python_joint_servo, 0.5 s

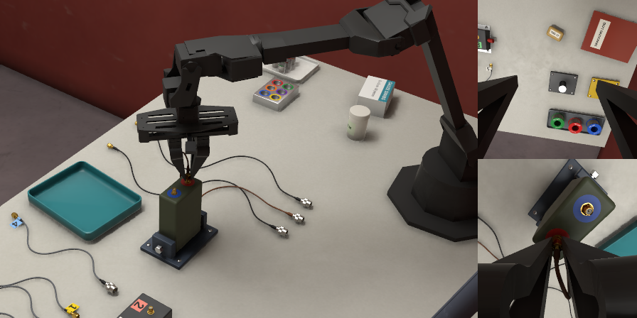R joints 43 28 67 -1 86 94, 419 -144 956, -1 -3 -100, 78 63 -3, 7. L joints -2 -1 77 4 106 -2, 397 470 1119, -3 -7 -100, 1 100 -7, 66. Camera -73 715 1734, 34 -72 -60, -88 -47 6
right.servo_j([0.745, 0.482, 1.178, -0.017, 1.509, 1.637])
right.gripper.move(0.007)
left.servo_j([-0.038, -0.022, 1.348, 0.068, 1.852, -0.033])
left.gripper.move(0.066)

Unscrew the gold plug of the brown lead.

right.servo_j([0.745, 0.482, 1.177, -0.015, 1.502, 0.542])
right.gripper.move(0.000)
